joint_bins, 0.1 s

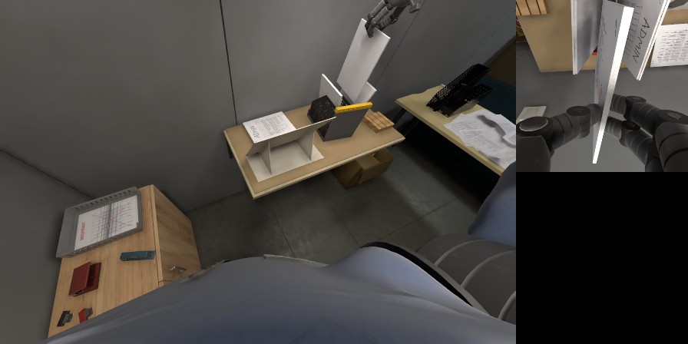R joints 122 47 -123 62 -67 24 7, 1009 -593 1442, 40 13 -91, -21 98 5, 0, tips 0 -11 174, 15 12 175, -15 10 175. Torso joints 923. Base. Head -5 56. Camera 132 -13 1725, 55 -5 -83, -9 -100 0

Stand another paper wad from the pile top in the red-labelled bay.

123 131 128 134 135 123 132 0 128 129 127 128 128 128 128 128 128 128 128 128 128 128 128
